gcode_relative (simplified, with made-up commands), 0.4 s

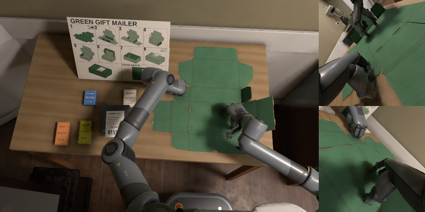R 513 -72 19, 0 1 -100, 96 28 1, 44, tips 17 5 123, 27 88 125, 6 44 75, -13 40 66. L 635 157 -1, 16 -1 -99, 4 100 0, 1, tips 17 -20 107, 23 -32 83, 6 -44 75, -13 -40 67. Base. Camera 124 204 1213, 35 2 -94, 3 -100 -2

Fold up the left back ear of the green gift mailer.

T1 G91 G1 X0.0 Y0.0 Z0.0 A0.0 B0.0 C0.0 S40.1
T2 G91 G1 X0.1 Y-4.3 Z-0.3 A0.0 B0.0 C0.0 S1.3
